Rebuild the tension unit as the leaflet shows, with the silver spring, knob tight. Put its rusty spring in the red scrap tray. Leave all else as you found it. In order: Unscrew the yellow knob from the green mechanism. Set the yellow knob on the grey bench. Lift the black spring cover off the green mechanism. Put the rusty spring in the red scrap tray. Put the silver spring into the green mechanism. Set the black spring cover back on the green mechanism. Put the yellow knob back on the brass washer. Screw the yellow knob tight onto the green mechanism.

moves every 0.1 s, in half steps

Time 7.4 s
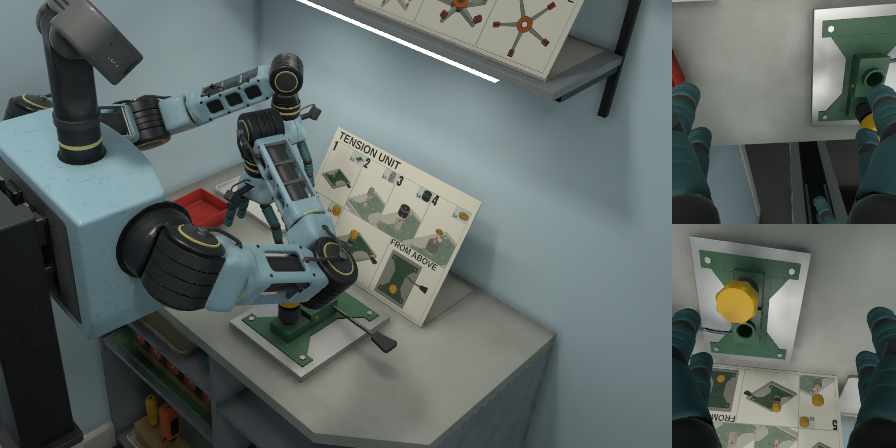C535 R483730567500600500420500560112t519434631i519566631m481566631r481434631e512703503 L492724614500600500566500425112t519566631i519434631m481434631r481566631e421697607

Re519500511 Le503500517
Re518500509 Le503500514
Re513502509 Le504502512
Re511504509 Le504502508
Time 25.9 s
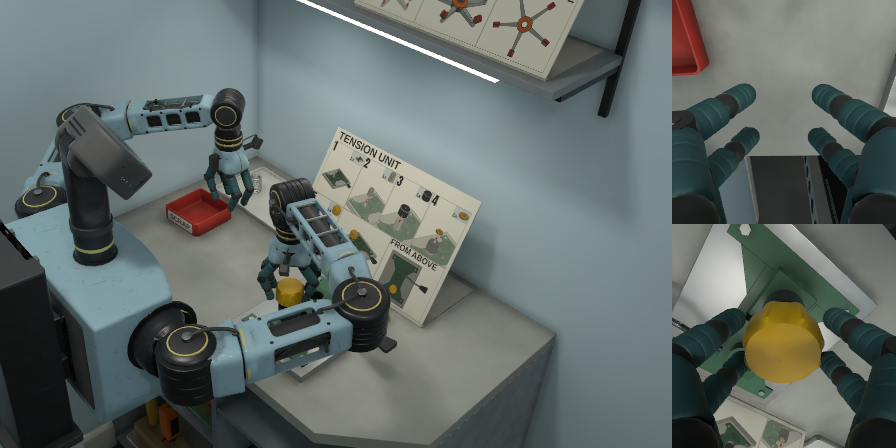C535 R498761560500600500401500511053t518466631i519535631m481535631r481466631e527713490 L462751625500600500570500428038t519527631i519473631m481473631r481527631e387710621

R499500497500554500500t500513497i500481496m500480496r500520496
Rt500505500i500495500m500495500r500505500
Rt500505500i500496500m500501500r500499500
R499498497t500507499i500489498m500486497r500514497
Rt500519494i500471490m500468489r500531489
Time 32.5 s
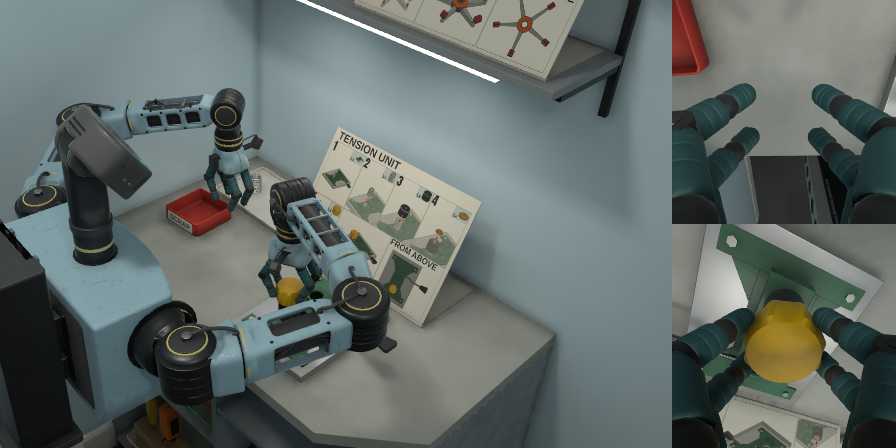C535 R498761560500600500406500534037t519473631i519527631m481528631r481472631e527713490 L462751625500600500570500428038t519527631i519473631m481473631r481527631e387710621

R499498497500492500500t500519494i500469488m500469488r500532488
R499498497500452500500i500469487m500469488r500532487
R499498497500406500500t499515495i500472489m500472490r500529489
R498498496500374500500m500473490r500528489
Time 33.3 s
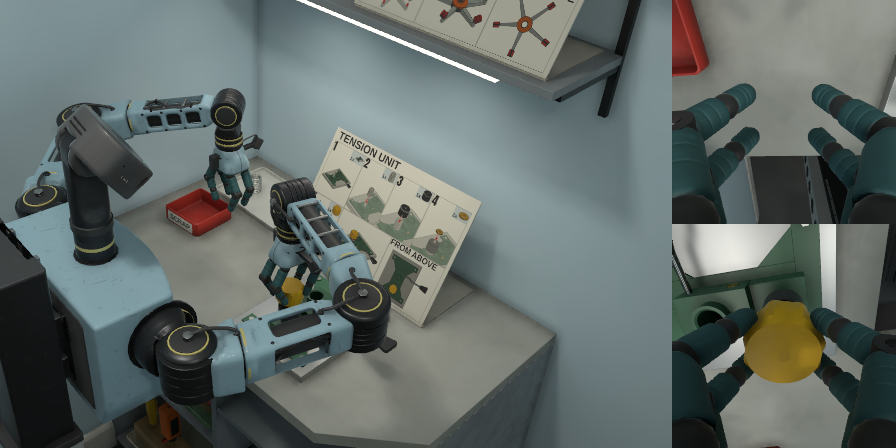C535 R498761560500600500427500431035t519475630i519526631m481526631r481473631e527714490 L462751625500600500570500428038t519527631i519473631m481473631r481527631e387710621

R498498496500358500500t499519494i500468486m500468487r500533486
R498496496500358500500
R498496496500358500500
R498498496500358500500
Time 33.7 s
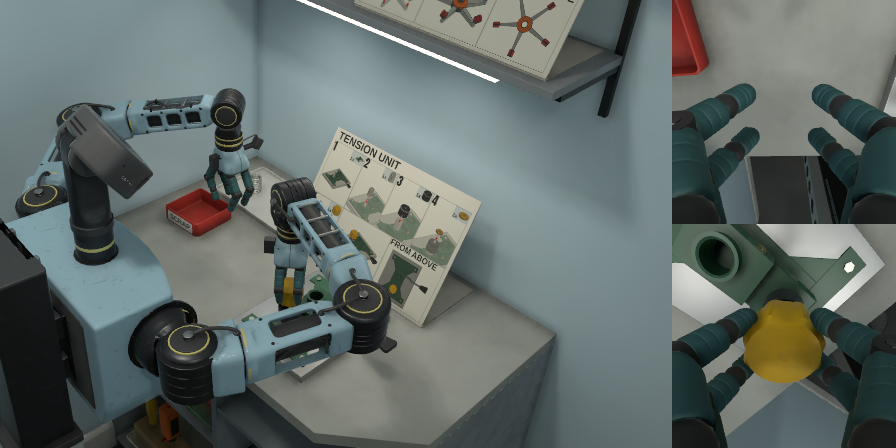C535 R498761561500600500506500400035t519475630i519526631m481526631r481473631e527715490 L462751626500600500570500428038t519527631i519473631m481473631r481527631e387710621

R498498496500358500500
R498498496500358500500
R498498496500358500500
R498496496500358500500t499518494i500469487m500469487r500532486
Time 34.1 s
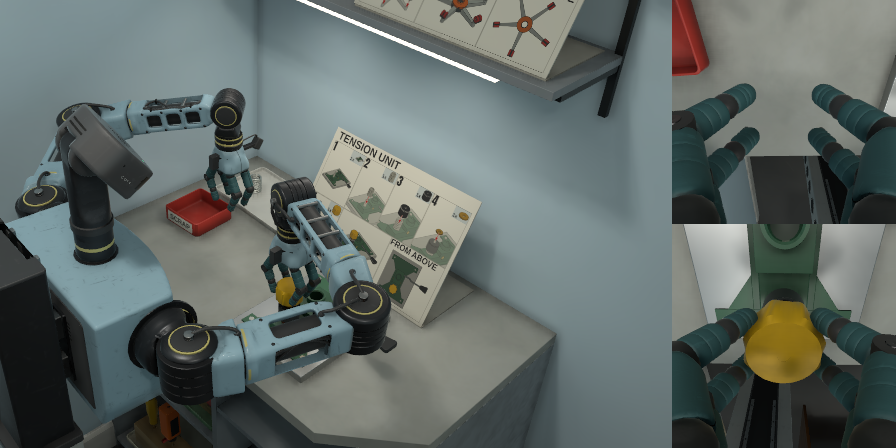C535 R498761561500600500573500432035t519475630i519526631m481526631r481473631e527715490 L462751626500600500570500428038t519527631i519473631m481473631r481527631e387710621

R497496493500358500500
R497498493500358500500
R499498494500358500500
R499496494500358500500
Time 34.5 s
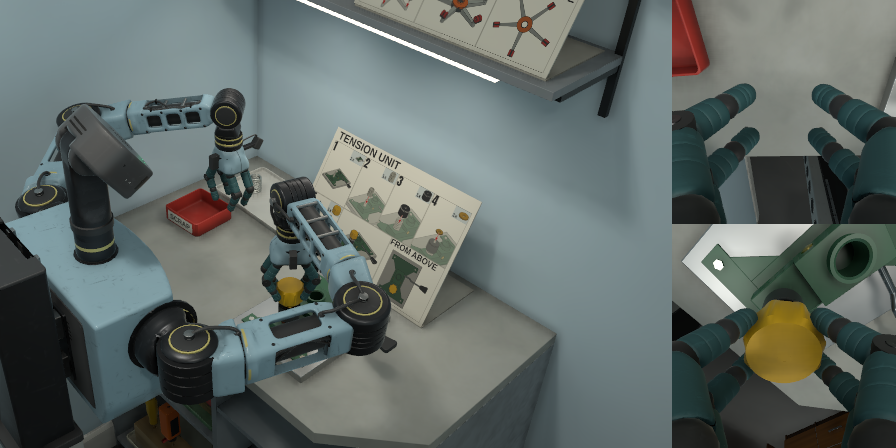C535 R498761561500600500598500522035t519475630i519526631m481526631r481473631e527716490 L462751626500600500570500428038t519527631i519473631m481473631r481527631e387710621

R499496494500358500500
R499498494500358500500
R499498494500358500500
R499496494500358500500
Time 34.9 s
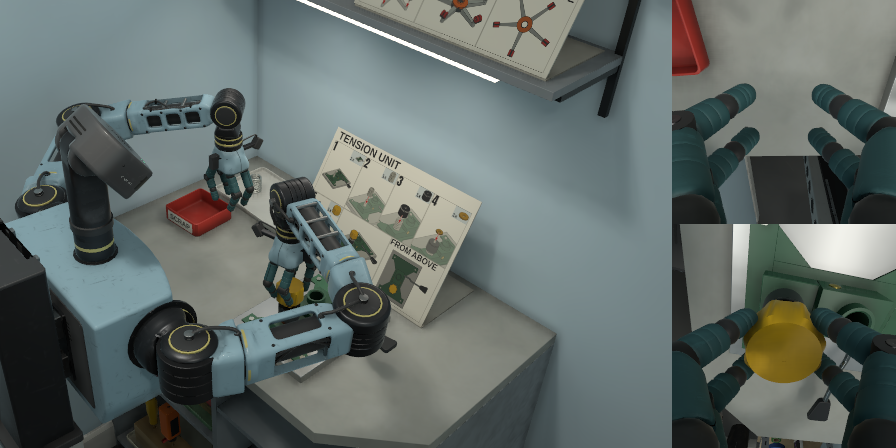C535 R498761561500600500546500589035t519475630i519526631m481526631r481474631e527717490 L462751626500600500570500428038t519527631i519473631m481473631r481527631e387710621

R499496494500364500500t500514496i500475491m500475491r500526491
R499498494500402500500t500505499i500491498m500491498r500509498
R501498496500446500500t500499500i500501500m500501500r500499500
Rt500497500i500503500m500503500r500497500
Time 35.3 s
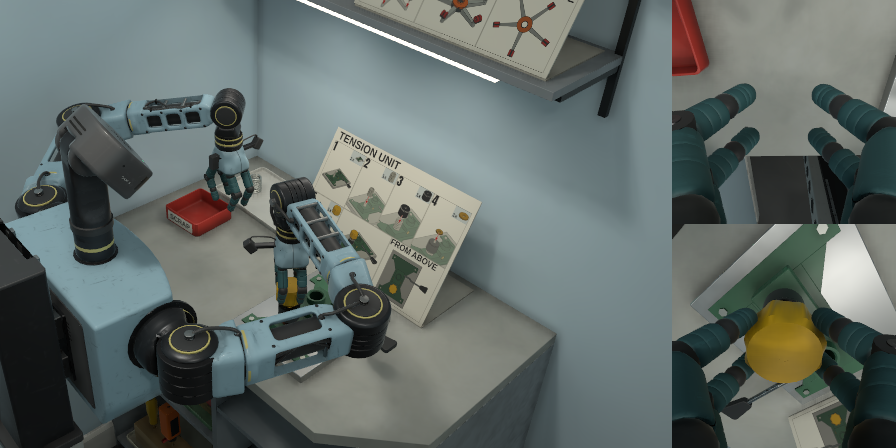C535 R498761560500600500484500599037t519474630i519527631m481528631r481473631e527717490 L462751625500600500570500428038t519527631i519473631m481473631r481527631e387710621

R499498497500502500500t500495500i500504500m500504500r500495500
R499498497500548500500t500491501i500507500m500506500r500492500
R499498497500594500500i500507500m500507500e499492502
R499498497500626500500t499496501i500505500m500504500r500496500
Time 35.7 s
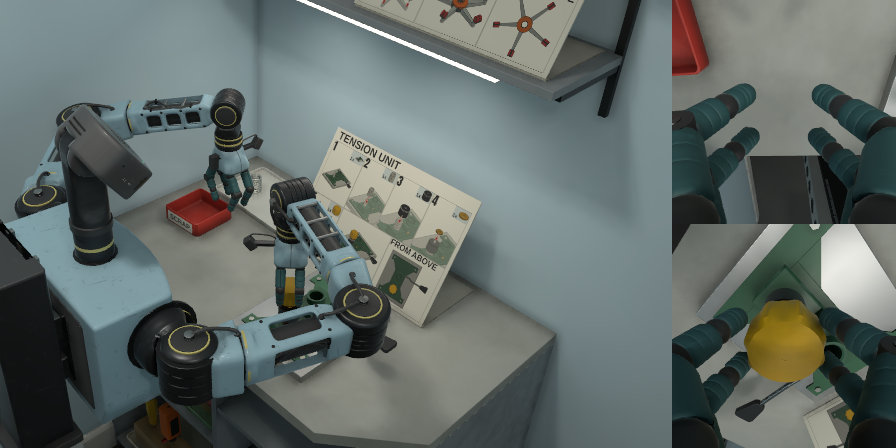C535 R498760560500600500506500600051t519466631i519533631m481534631r481466631e527717490 L462751625500600500570500428038t519527631i519473631m481473631r481527631e387710621

R499500497500638500500i500502500
R499500497500642500500
R499498497500642500500
R499498497502642501500
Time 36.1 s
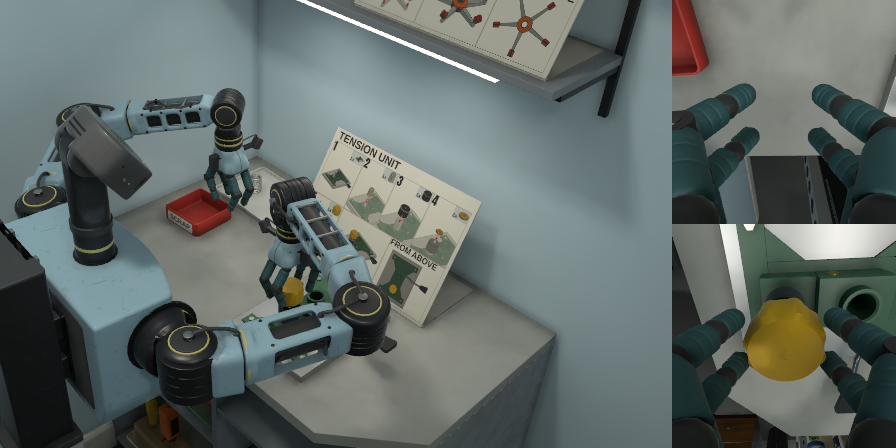C535 R498761560500600500580500561054t518465631i519535631m481535631r481465631e527716490 L462751625500600500570500428038t519527631i519473631m481473631r481527631e387710621

R499498497503642499500
R499500497501642498500
R499500497500642500500
R499498497500640500500
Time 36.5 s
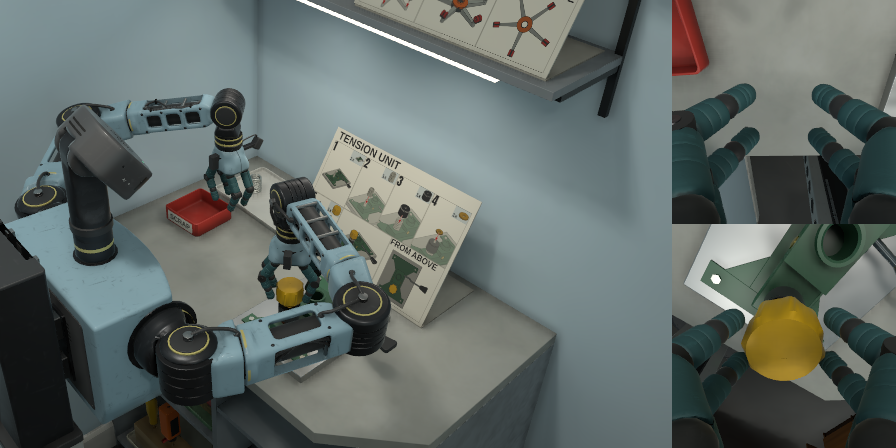C535 R498761560500600500598500478054t518465631i519535631m481535631r481465631e527716490 L462751625500600500570500428038t519527631i519473631m481473631r481527631e387710621

R499498497500640500500
R499498497500642500500
R499500497500642500500e499492502
R499500497500642500500
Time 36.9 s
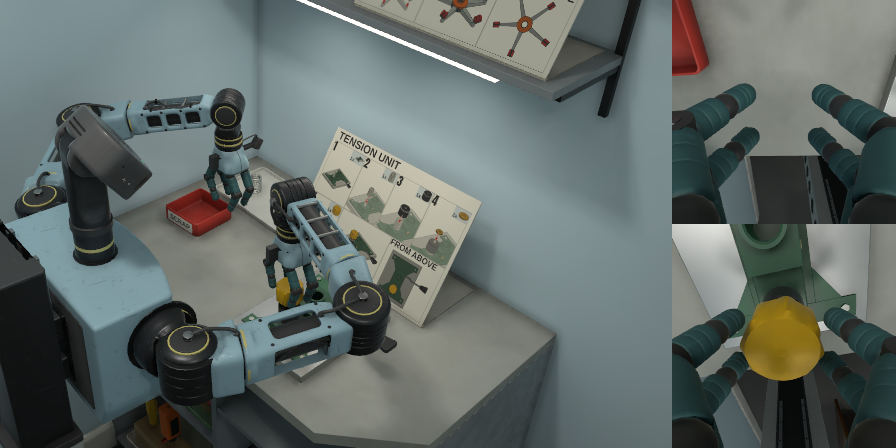C535 R498760560500600500547500411054t518465631i519535631m481535631r481465631e527715490 L462751625500600500570500428038t519527631i519473631m481473631r481527631e387710621

R499498497500642500500
R499498497500642500500
R499498497500642500500
R499500497500642500500
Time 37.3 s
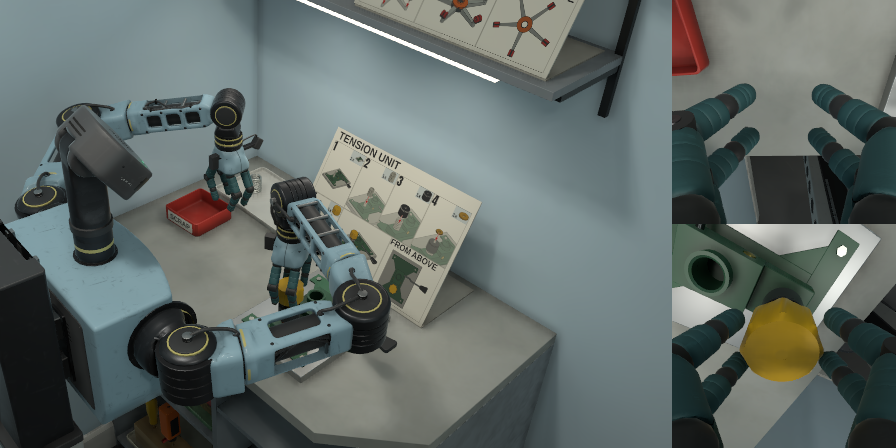C535 R498760560500600500462500407054t518465631i519535631m481535631r481465631e527714490 L462751625500600500570500428038t519527631i519473631m481473631r481527631e387710621

R498500499500642500500
R498500499500642500500
R499498497500640500500
R499498497500640500500
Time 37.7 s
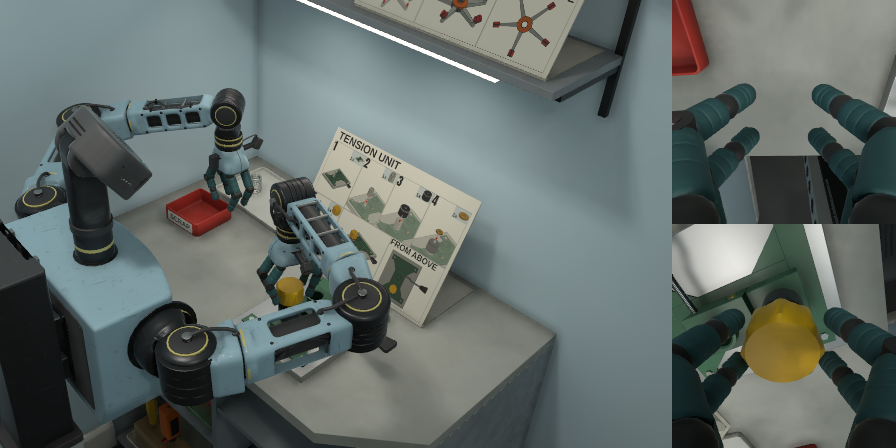C535 R498760560500600500405500469054t518465631i519535631m481535631r481465631e527713490 L462751625500600500570500428038t519527631i519473631m481473631r481527631e387710621

R499498497500634500500t500506500i500494500m500494500r500506500
R499500497500598500500t500512500i500488500m500488500r500512500
R499500497500554500500t500508500i500492500m500491500r500508500
Rt500508498i500487498m500488498r500512498
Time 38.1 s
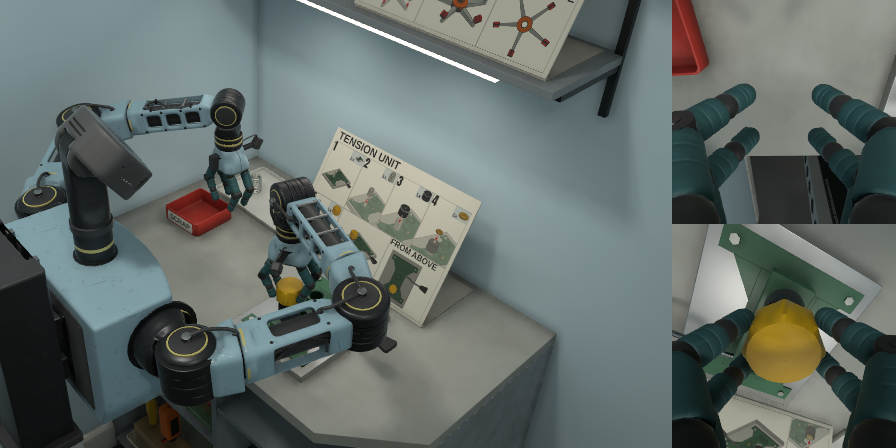C535 R498760560500600500405500532039t518473632i519528631m481529631r481471631e527713490 L462751625500600500570500428038t519527631i519473631m481473631r481527631e387710621

R499500497500506500500t500517494i500474491m500473491r500527491
Rt500527489i500460481m500459480r500541480
Rt500527488i500460479m500458478r500542478
R499498497t500521492i500468486m500465485r500534485
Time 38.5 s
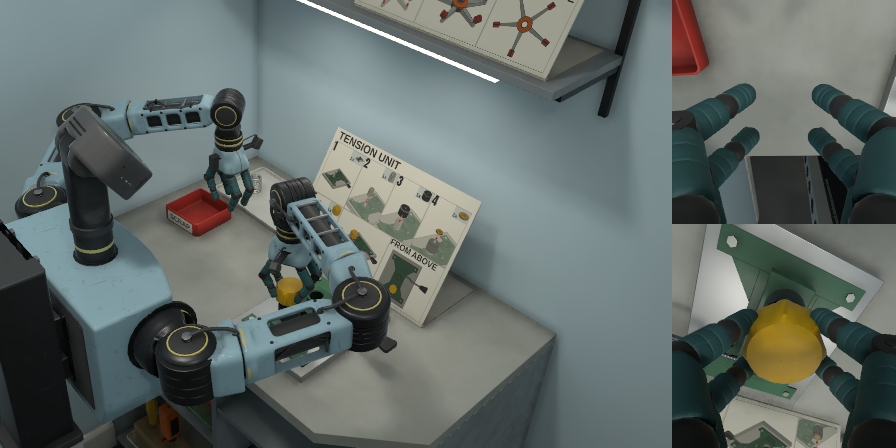C535 R498761560500600500406500534033t519476630i519525631m481527631r481474631e527713490 L462751625500600500570500428038t519527631i519473631m481473631r481527631e387710621

R499498497500492500500t500522492i500466484m500464484r500535484
R499498497500452500500t500524490i500462481m500460480r500539480
R499496497500406500500t500519494i500470487m500468487r500532487
R499496497500372500500
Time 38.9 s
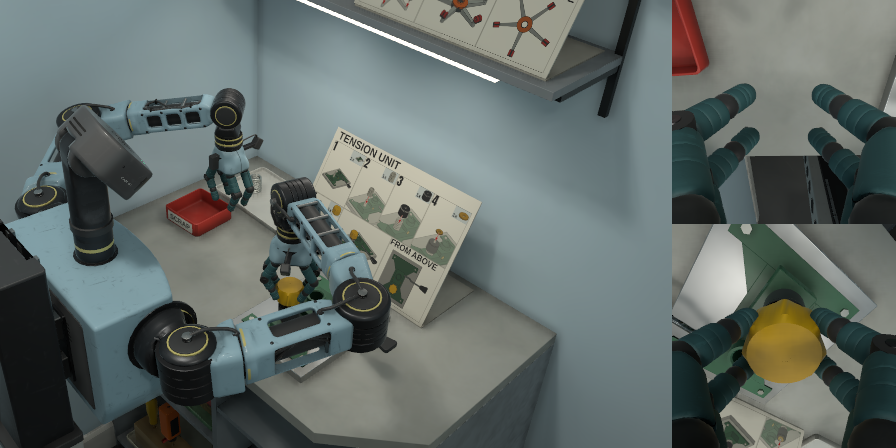C535 R498761560500600500400500500034t519476630i519525631m481527631r481474631e527713490 L462751625500600500570500428038t519527631i519473631m481473631r481527631e387710621

R499496497500360500500t499521492i500466484m500464484r500536484
R498496496501358498500t499524490i500462481m500461480r500539480e500500500
R498496496501358498500t499525489i500461479m500459478r500541478
R498496496500358500500
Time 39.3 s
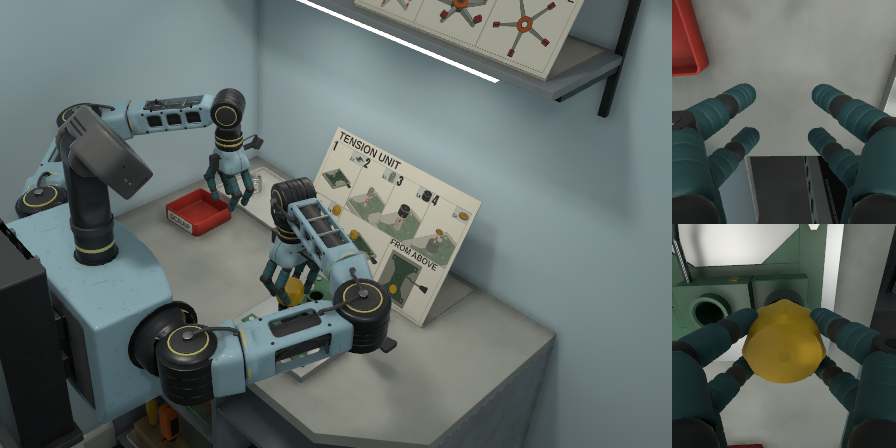C535 R498761560500600500436500423033t519476630i519525630m481526630r481474631e527714490 L462751626500600500570500428038t519527631i519473631m481473631r481527631e387710621

R498494496500356500500m500459479
R498494496500356500500
R496494495501356498500
R496494495501358498500
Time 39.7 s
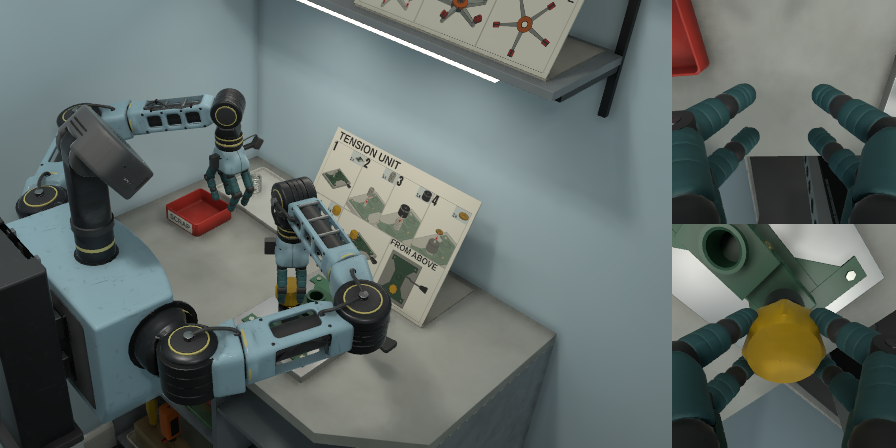C535 R498761561500600500518500402033t519475630i519525630m481526630r481474631e527715490 L462751626500600500570500428038t519527631i519473631m481473631r481527631e387710621

R496494495501358498500
R496494495500358500500
R497492493500356500500
R497492493500356500500
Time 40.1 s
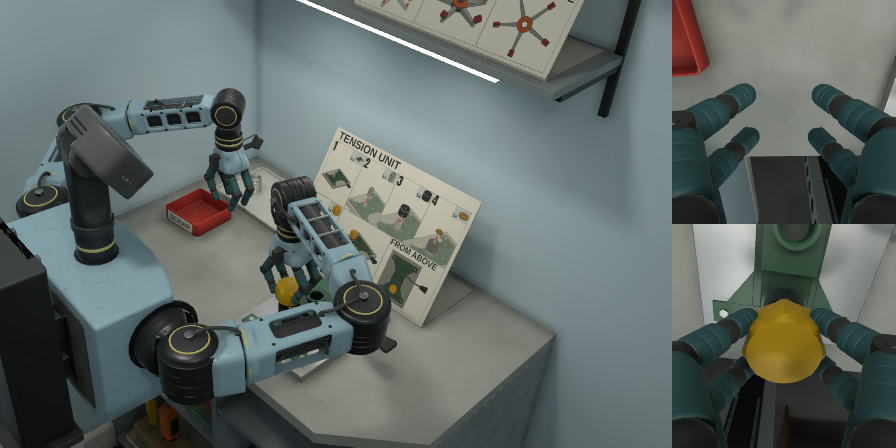C535 R498760561500600500587500450033t519475630i519525630m481526630r481474631e527715490 L462751626500600500570500428038t519527631i519473631m481473631r481527631e386710621

R497492493500356500500
R497492493500358500500
R497492493500358500500
R499492494502358501500
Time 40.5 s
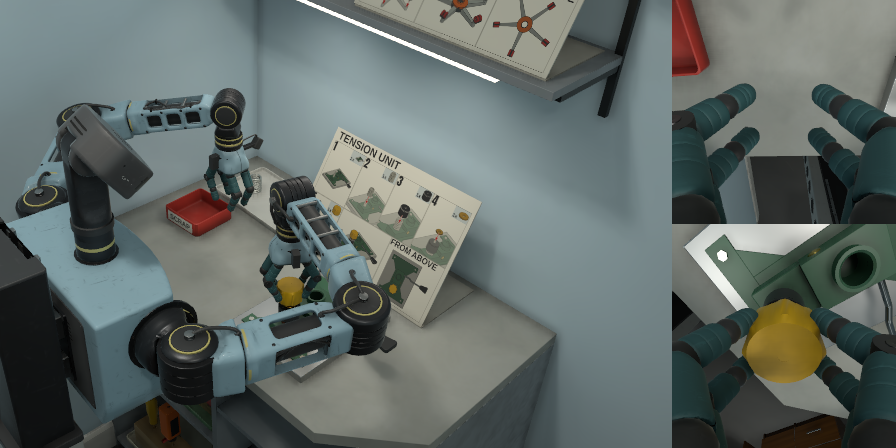C535 R498760561500600500594500535033t519476630i519525630m481526631r481474631e527716491 L462751626500600500570500428038t519527631i519473631m481473631r481527631e386710621

R500492493502356501500
R500492493500356500500
R499498497500358500500
R500498500500358500500
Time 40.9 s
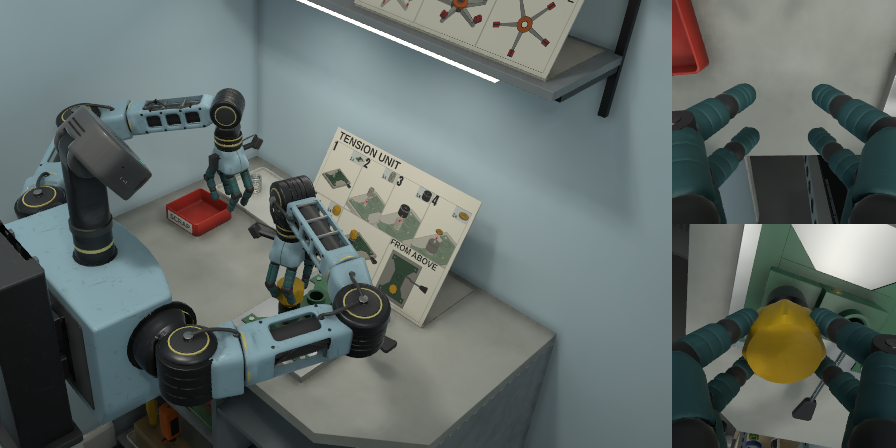C535 R498759560500600500533500594033t519476630i519525630m481526630r481474631e527716490 L462751625500600500570500428038t519527631i519473631m481473631r481527631e387710621

R500498500500366500500e499494502
R499498497500406500500
R499498497500452500500
R499498497
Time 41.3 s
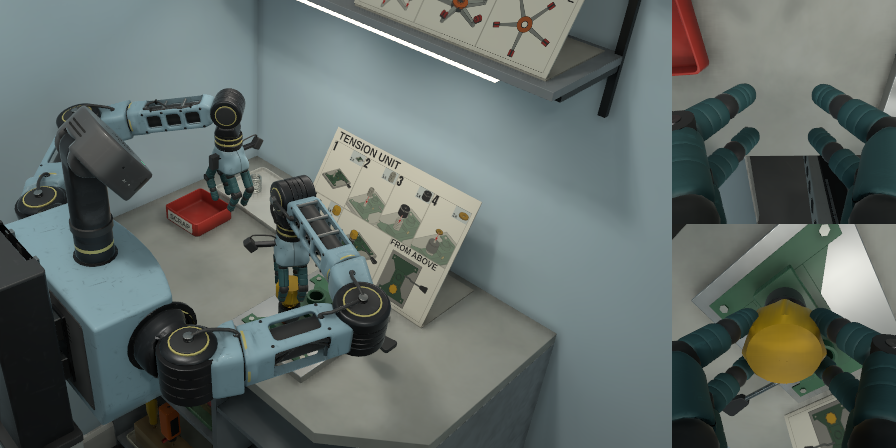C535 R498759560500600500482500598033t519476630i519525630m481526630r481474631e527716490 L462751625500600500570500428038t519527631i519473631m481473631r481527631e387711621

Rt499522492i501464482m501462481r501538481
Rt499516495i501472489m501470488r501530488
R499498497i501472488m501470488r501530487
R499494497500502500500i501472489m501470488r501530488
R501488496500506500500i501472489m501470488r501530488
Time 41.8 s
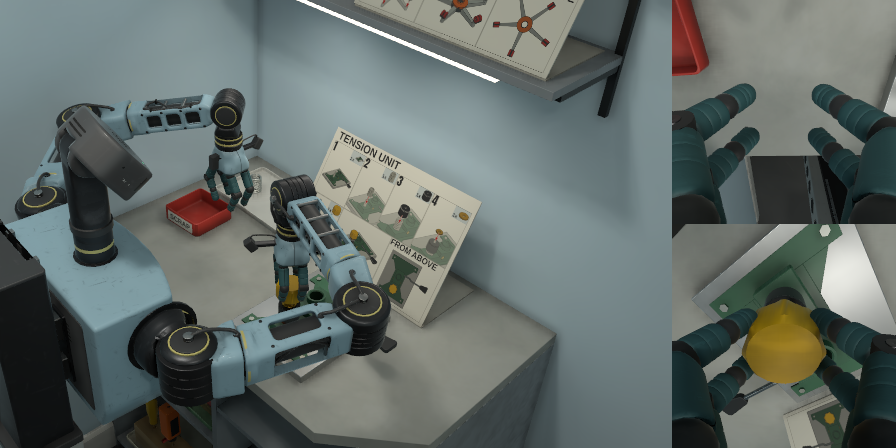C535 R498759560500600500482500598034t519475630i519525630m481527631r481473631e527716490 L462751625500600500570500428038t519527631i519473631m481473631r481527631e387711621

R508482488500512500500i501472489m501470488r501530488
R519478479500518500500i501472489m501470488r501530488
R536480461500524500500t499520494i501468486m501466485r501534485
R554488445500526500500t499523492i501464482m501463482r501538481
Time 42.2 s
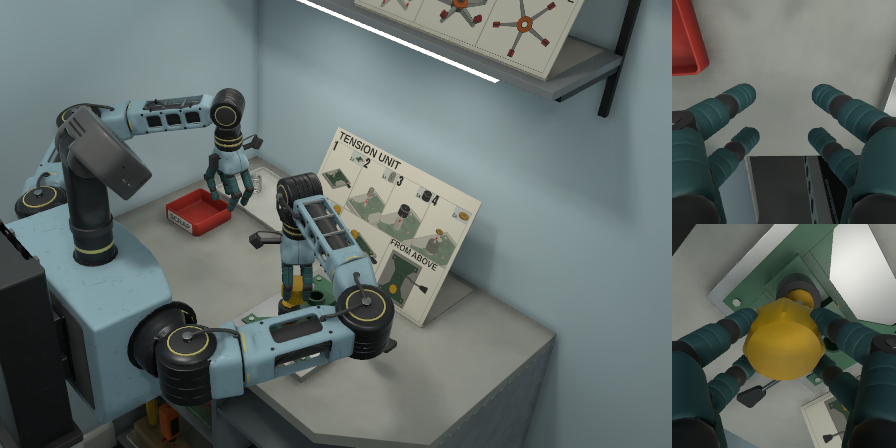C535 R502756556500600500493500600034t519475630i519525630m481526630r481474631e528714487 L462751626500600500570500428038t519527631i519473631m481473631r481527631e387711621

R568504430500528500500t499525490i501461479m501459479r501541478
R576522423500528500500i501461479m501460479r501541478
R577540421498530499500i501461479m501460479r501541478
R574552425498530499500i501461479m501460479r501541478
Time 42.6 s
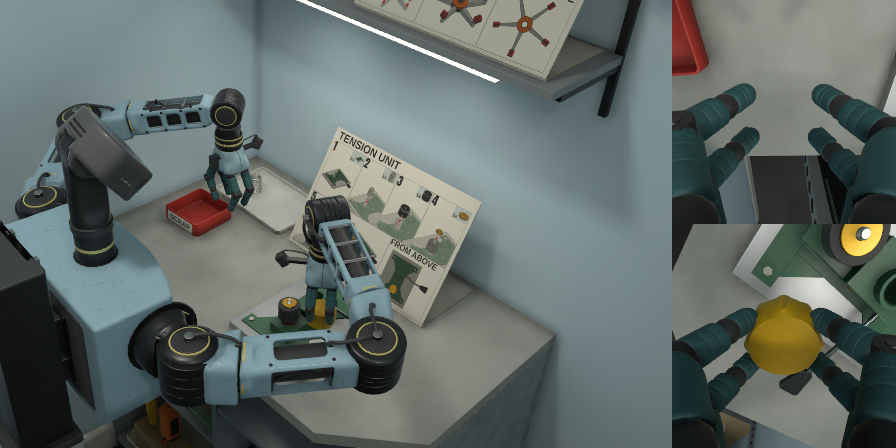C535 R516760543500600501511499599033t519475630i519525630m481526630r481474630e532717471 L462751625500600500570500428038t519527631i519473631m481473631r481527631e387711621

R569564429498528499500i502461479m501460479r501541478
R565570435500526500500i502461479m502460479r502541478
R552574448500522500500i502461479m502460479r502541478
R538576461500516500500i502461479m502460479r502541478
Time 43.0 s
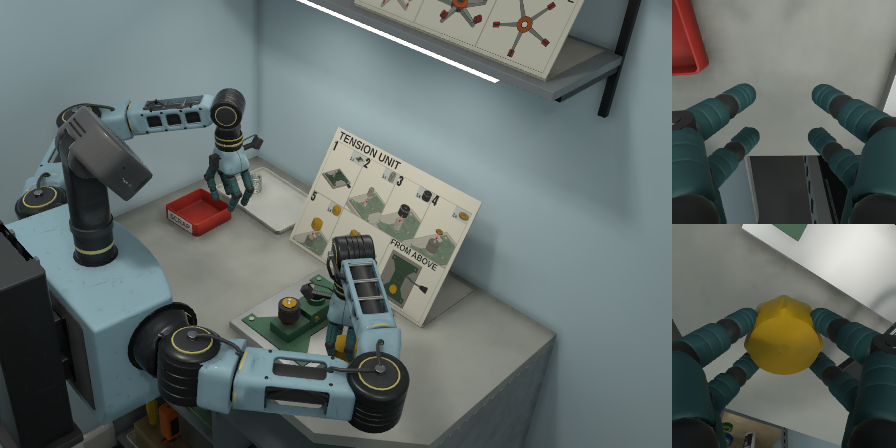C535 R526771534500600501525500597033t519475630i519525630m481526630r481474630e532722457 L462751625500600500570500428038t519527631i519473631m481473631r481527631e387711621

R521572476498510499500i502461479m502460479r502541478
R509566487i502461479m502460479r502541478
R502552494i502461479m502460479r502541478
R499536497t499519494i501469486m501468486r501532486
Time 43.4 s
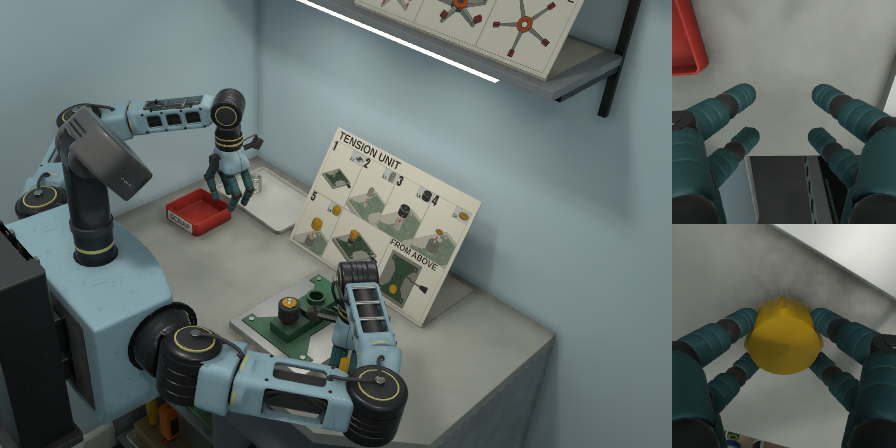C535 R529784531500600500529500596033t519475630i519525630m481526630r481474630e532726454 L462751625500600500570500428038t519527631i519473631m481473631r481527631e387711621

R498522499t500507498i501489497m501488497r501512497
Rt500499500i500501500m500501500r500499500
Rt500497500i500503500m500503500r500497500
Rt500495500i500505500m500505500r500495500
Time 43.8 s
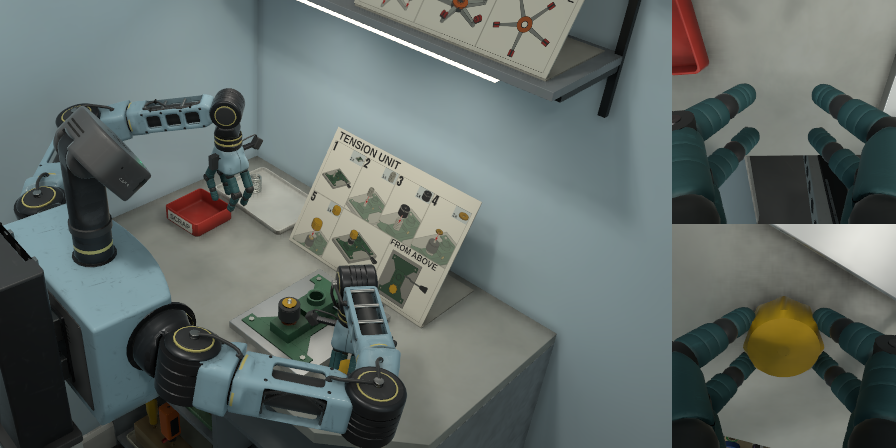C535 R529786531500600500529500596039t520473630i519528630m481529630r481471630e532727454 L462751625500600500570500428038t519527631i519473631m481473631r481527631e387711621

Rt499492500i500508500m500508500r500493500
R498500499t499491501i500508501r500492501
Rt499495501i500505501m500504501r500496501
hold
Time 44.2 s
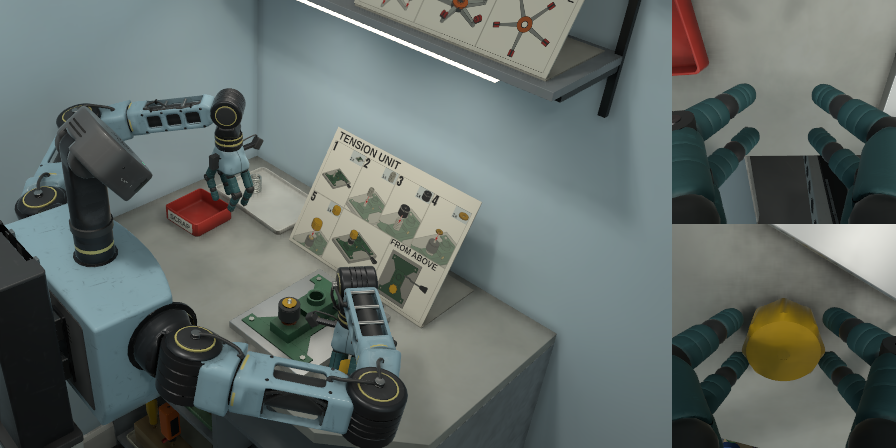C535 R529786531500600500529500596054t519464631i519535631m481535631r481464631e532727454 L462751625500600500570500428038t519527631i519473631m481473631r481527631e387711621

hold
R498492499
R498484499
R498466499
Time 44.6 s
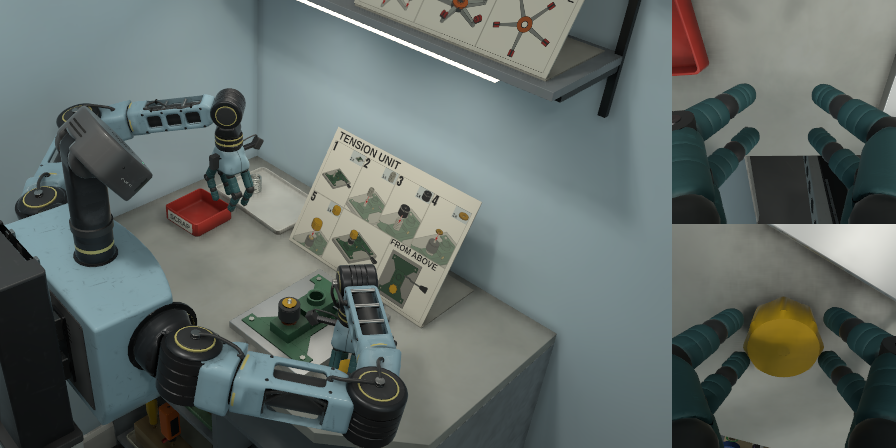C535 R529785531500600500529500596054t519465631i519535631m481535631r481465631e532727454 L462751625500600500570500428038t519527631i519473631m481473631r481527631e387711621

R497450501t500504500i500496500m500496500r500504500
R490434508500496500500t500508499i500488498m500488498r500512498
R479424517500492500500t500504500i500496500m500497500r500504500e505470525
R463416533500486500500t500510499i500484497m500484497r500516497
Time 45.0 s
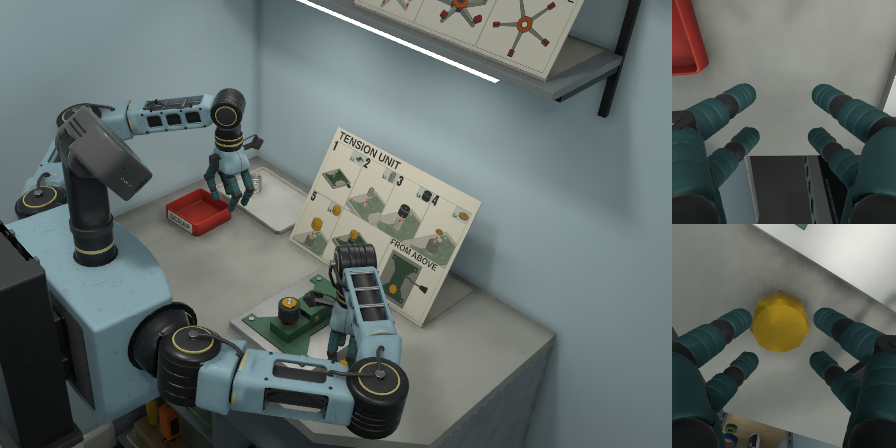C535 R527773533500600500526500597042t519470631i519528631m481528631r481472631e532723456 L462751625500600500570500428038t519527631i519473631m481473631r481527631e387711621

R450416546500480500500t500499501i500503501m500503501r500497501
R437424559500476500500i500504500
R428438568500474500500
R421458575500474500500m500504500r500496500
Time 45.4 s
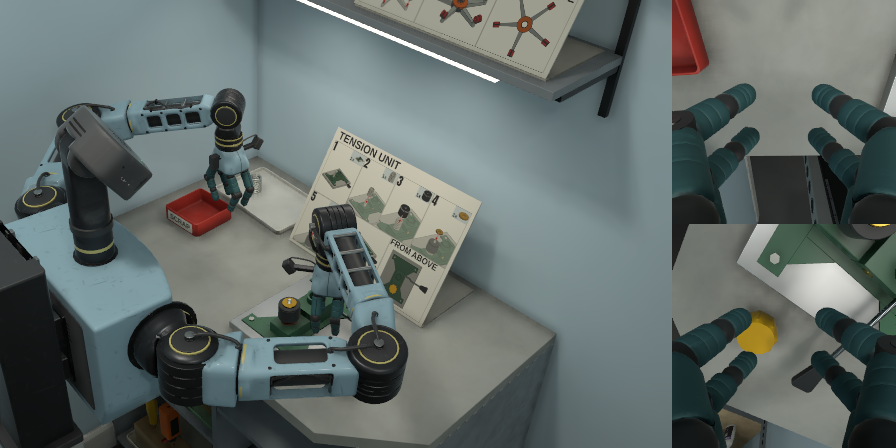C535 R516760543501600500512500599044t519470631i519530631m481530631r481470631e533718468 L462751625500600500570500428038t519527631i519473631m481473631r481527631e387710621

R414476578500474500500
R417492577502476501500
R424500570502478501500
R444504551502484501500
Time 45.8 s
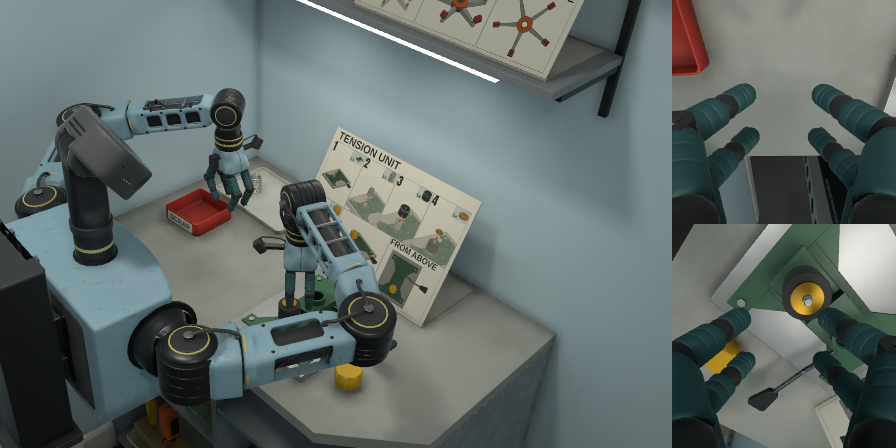C535 R502759557500600499498501600045t519470631i519531631m481531631r481469631e529716485 L462751625500600500570500428038t519527631i519473631m481473631r481527631e387710621

R461504534502488501500
R480502515
hold
hold
hold
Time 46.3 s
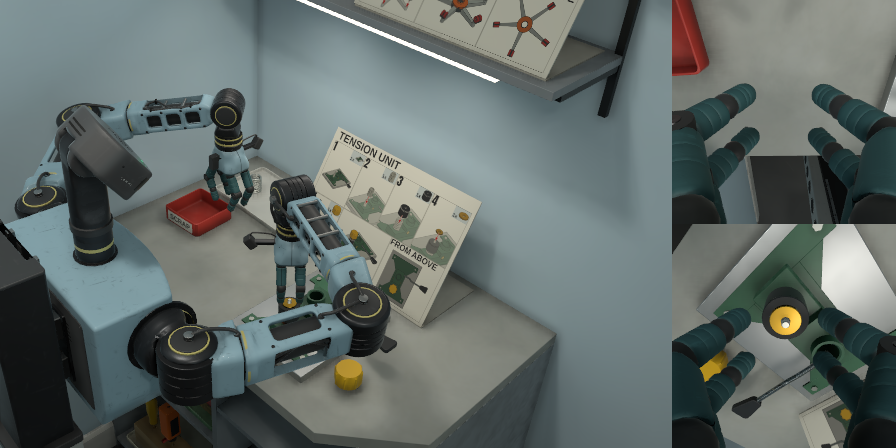C535 R498759560500600500494500600046t519470631i519531631m481531631r481469631e527716490 L462751625500600500570500428038t519527631i519473631m481473631r481527631e387710621

R499504497
R498510499
R498522499
R499530497
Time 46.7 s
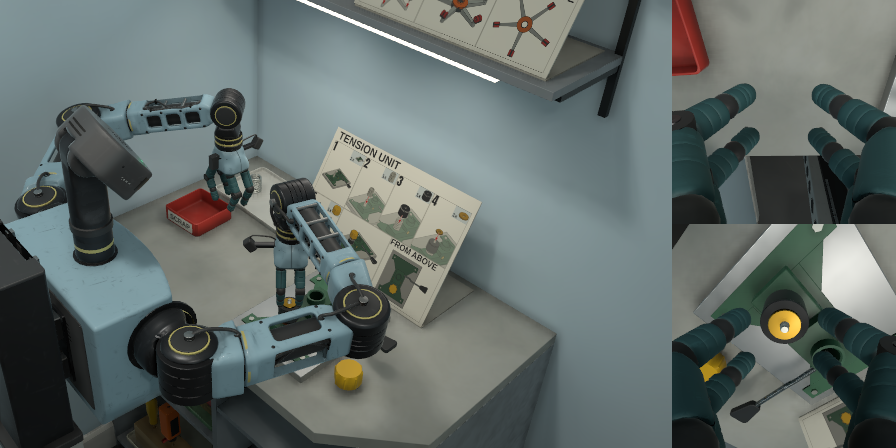C535 R498762560500600500494500600046t519470631i519531631m481531631r481469631e527717490 L462751625500600500570500428038t519527631i519473631m481473631r481527631e387710621

R501538498
R501542498
R499542497
R499536497t500507500i500494500m500494500r500506500
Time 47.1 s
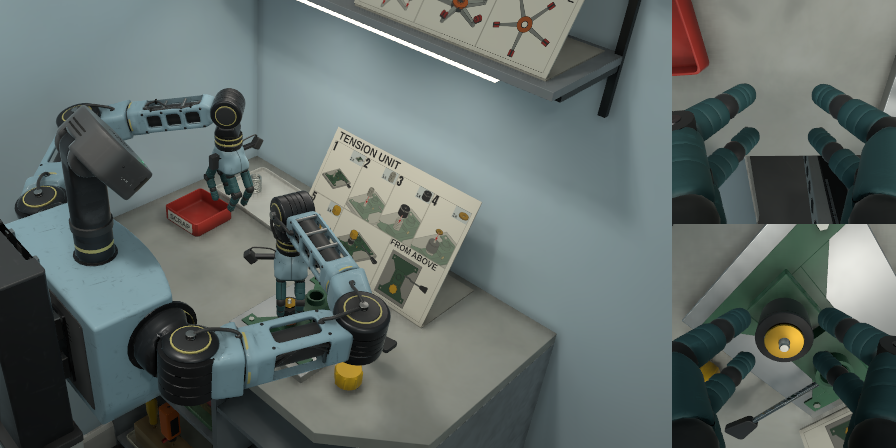C535 R498769560500600500494500600045t519470631i519531631m481531631r481469631e527721490 L462751625500600500570500428038t519527631i519473631m481473631r481527631e387710621

R499526497t500513500i500488500m500488500r500512500
R499516497m500488500r500512500
R499508497t500506500i500490500m500495500r500505500
Ri500499500
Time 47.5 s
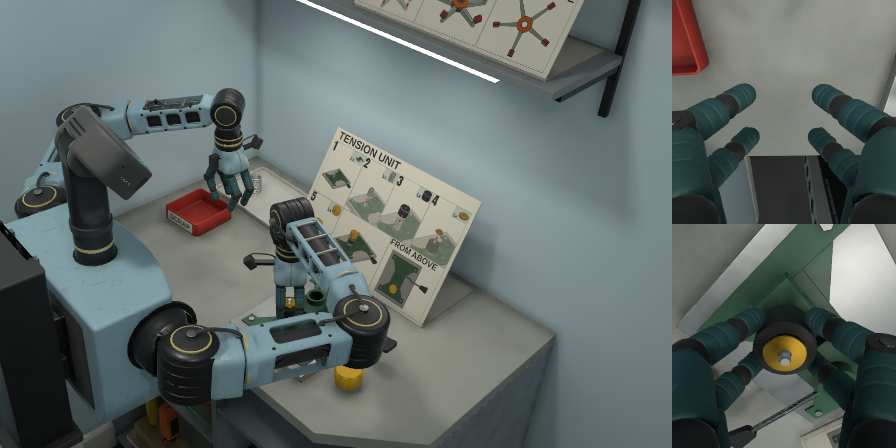C535 R498772560500600500494500600026t519480632i519522631m481523631r481478631e527722490 L462751625500600500570500428038t519527631i519473631m481473631r481527631e387710621

Rt500512495i500484494m500483494r500517494
Rt500522490i500470486m500467485r500532485
Rt500529484i500460475m500458474r500542474
Rt500527486i500461477r500540476
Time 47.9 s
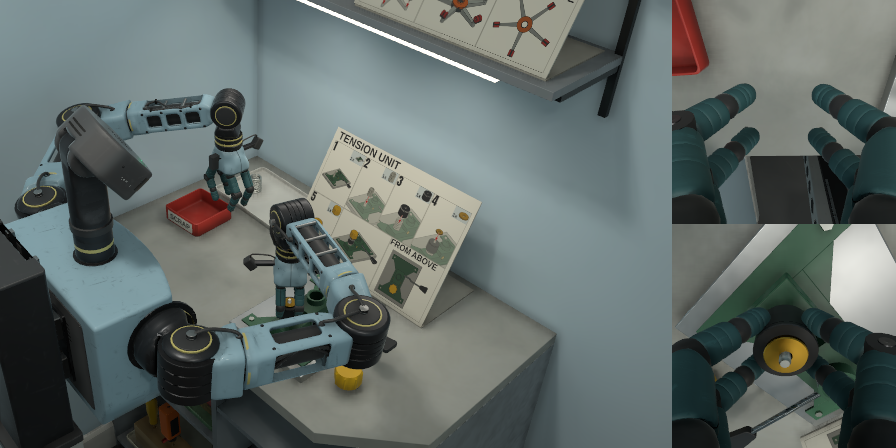C535 R498772560500600500494500600019t520484629i519519630m481520630r481482630e527722490 L462751625500600500570500428038t519527631i519473631m481473631r481527631e387710621

Rm500459475
Rt498525487m500461476r500537477
hold
hold
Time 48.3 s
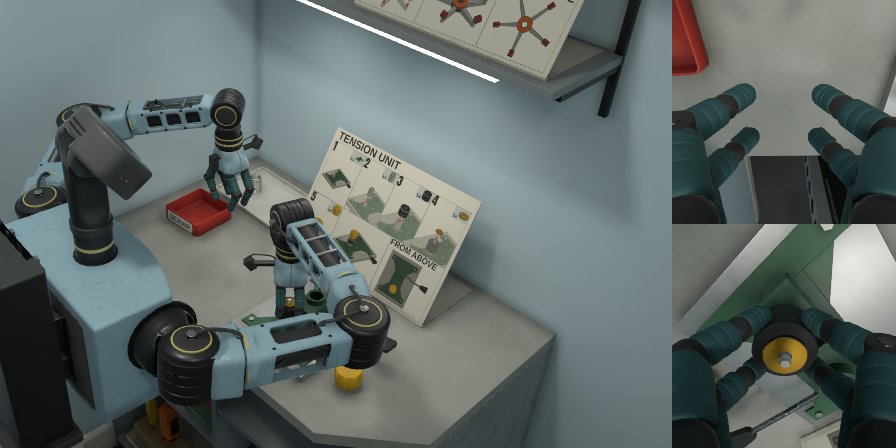C535 R498772560500600500494500600019t521484629i519519630m481519630r481482630e527722490 L462751625500600500570500428038t519527631i519473631m481473631r481527631e387710621

R499496497
R499492497
R499484497
R498478499
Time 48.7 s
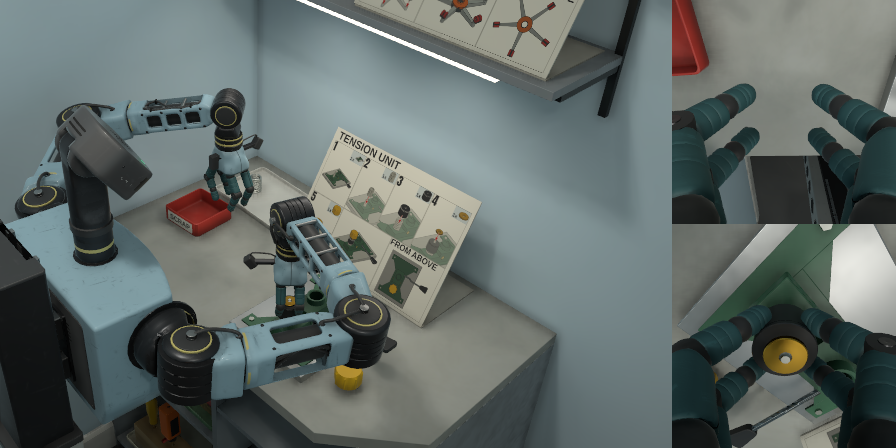C535 R498771560500600500494500600019t521484629i519519630m481519630r481482630e527722490 L462751625500600500570500428038t519527631i519473631m481473631r481527631e387710621

R498468499
R499462497 L501498496t500499500
R499456497 L503500488500502500500t500492498i500511498m500511498r500489498
R503452495 L511502476500504500500t500497500i500503500m500503500r500497500
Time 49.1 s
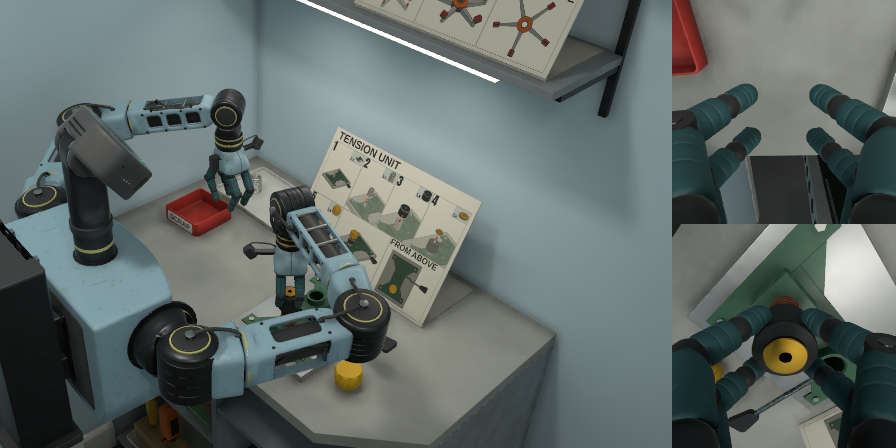C535 R498764560500600500494500600019t521484629i519519630m481519630r481482630e527719490 L462751624500600500569500428030t519523630i519477630m481477630r481523630e387710621

R511454491500504500500t497524488i501462477m501462476r501537477 L523504455500508500500t500490497i500516496m500516496r500484496
R520460485500508500500i501462477m501462476r501537477 L535506434501512498500t500502501i500498501m500498501r500502501
R534468475500512500500i501462477m501462476r501537477 L545510415501518498500
R547476466500516500500i501462477m501462476r502537477 L551512402500520500500e560492492
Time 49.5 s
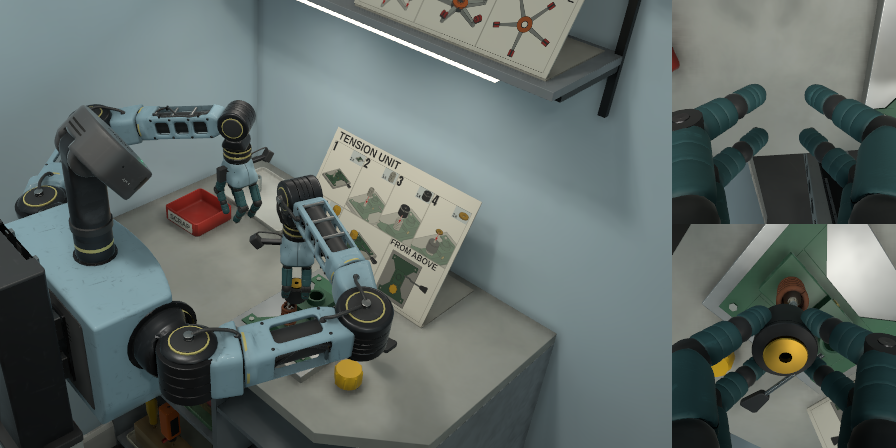C535 R502757558500600500499500600019t521484629i519519630m481519630r481482630e528716488 L469752613500600500563500422028t519523631i519479631m481479631r481521631e392711620

R561486456500520500500i502462477m502462476r502537477 L556512395500520500500
R572492450500526500500i502462477m502462476r502537477 L558512392500520500500
R578498444498528499500t496524488i502462477m502462476r502537477 L556512391498522499500
R582500442498530499500i502462477m502462476r502537477 L556512391498522499500
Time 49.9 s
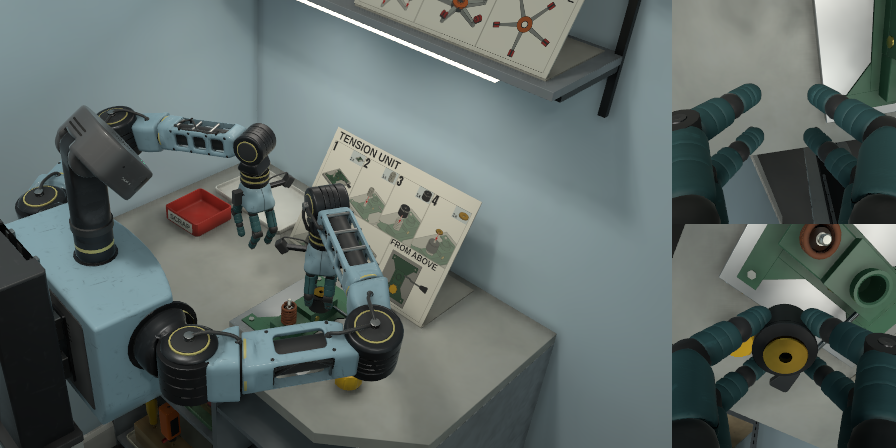C535 R515756549500600500514500599019t521484629i519519630m481519630r481482630e531716477 L479755594500600500553501415031t519524631i519476631m481476631r481524631e405710618

R585500441498530499500i502462477m502462476r502537477 L555512392498520499500
R585500441500530500500i502462477m502462476r502537477e506496437 L557514394498520499500
R585500441500530500500i502462477m502462476r502537477 L557514394498520499500
R582500442501530498500i502462477m502462476r502537477 L556512395500520500500
